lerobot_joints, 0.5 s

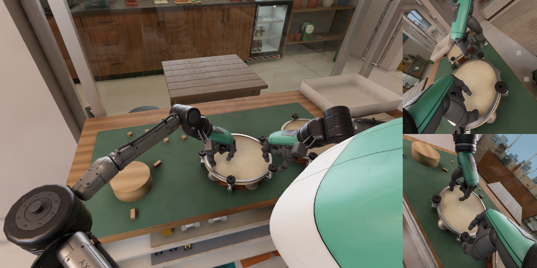R joints 115 57 -80 132 74 -76 52, 488 -83 96, -1 0 -100, 90 44 -1, 19, tips 14 24 124, 15 72 125, 7 44 68, -10 42 59, -22 40 53. L joints 117 47 -90 102 112 -60 -27, 558 58 72, 1 0 -100, -21 98 0, 22, tips 15 -21 124, 15 -74 125, 6 -43 74, -10 -40 66, -21 -39 60. Torso joints 113. Base. Camera 112 214 569, 75 -16 -64, -21 -98 -1
{"right_j1.pos": 115.0, "right_j2.pos": 56.8, "right_j3.pos": -79.9, "right_j4.pos": 132.4, "right_j5.pos": 74.3, "right_j6.pos": -75.5, "right_j7.pos": 52.2, "right_grip.pos": 19, "right_thumb_x.pos": 14.3, "right_thumb_y.pos": 24.0, "right_thumb_z.pos": 123.8, "right_index_x.pos": 14.8, "right_index_y.pos": 71.7, "right_index_z.pos": 125.2, "right_middle_x.pos": 6.8, "right_middle_y.pos": 43.5, "right_middle_z.pos": 67.9, "right_ring_x.pos": -9.9, "right_ring_y.pos": 41.6, "right_ring_z.pos": 59.2, "right_little_x.pos": -22.0, "right_little_y.pos": 40.5, "right_little_z.pos": 53.4, "left_j1.pos": 116.9, "left_j2.pos": 47.0, "left_j3.pos": -90.5, "left_j4.pos": 101.7, "left_j5.pos": 111.8, "left_j6.pos": -59.8, "left_j7.pos": -27.0, "left_grip.pos": 23, "left_thumb_x.pos": 15.1, "left_thumb_y.pos": -21.1, "left_thumb_z.pos": 124.4, "left_index_x.pos": 14.9, "left_index_y.pos": -73.6, "left_index_z.pos": 125.4, "left_middle_x.pos": 6.3, "left_middle_y.pos": -43.3, "left_middle_z.pos": 73.9, "left_ring_x.pos": -9.6, "left_ring_y.pos": -40.3, "left_ring_z.pos": 65.8, "left_little_x.pos": -21.3, "left_little_y.pos": -39.0, "left_little_z.pos": 59.5, "t1.pos": 113.2, "forward.pos": 0.0, "left.pos": 0.0, "turn_left.pos": 0.0}

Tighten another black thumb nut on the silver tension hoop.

{"right_j1.pos": 113.5, "right_j2.pos": 55.5, "right_j3.pos": -78.6, "right_j4.pos": 116.6, "right_j5.pos": 87.5, "right_j6.pos": -67.6, "right_j7.pos": 19.7, "right_grip.pos": 20, "right_thumb_x.pos": 14.5, "right_thumb_y.pos": 23.2, "right_thumb_z.pos": 123.8, "right_index_x.pos": 14.8, "right_index_y.pos": 70.5, "right_index_z.pos": 125.3, "right_middle_x.pos": 5.8, "right_middle_y.pos": 43.6, "right_middle_z.pos": 73.2, "right_ring_x.pos": -9.8, "right_ring_y.pos": 40.7, "right_ring_z.pos": 64.8, "right_little_x.pos": -21.6, "right_little_y.pos": 39.5, "right_little_z.pos": 58.0, "left_j1.pos": 115.6, "left_j2.pos": 47.2, "left_j3.pos": -91.3, "left_j4.pos": 101.6, "left_j5.pos": 111.3, "left_j6.pos": -59.0, "left_j7.pos": -27.7, "left_grip.pos": 37, "left_thumb_x.pos": 15.8, "left_thumb_y.pos": -10.2, "left_thumb_z.pos": 125.4, "left_index_x.pos": 14.0, "left_index_y.pos": -78.2, "left_index_z.pos": 125.8, "left_middle_x.pos": 6.3, "left_middle_y.pos": -43.3, "left_middle_z.pos": 73.6, "left_ring_x.pos": -9.7, "left_ring_y.pos": -40.3, "left_ring_z.pos": 65.9, "left_little_x.pos": -21.0, "left_little_y.pos": -39.1, "left_little_z.pos": 59.7, "t1.pos": 111.9, "forward.pos": 0.0, "left.pos": 0.0, "turn_left.pos": 0.0}
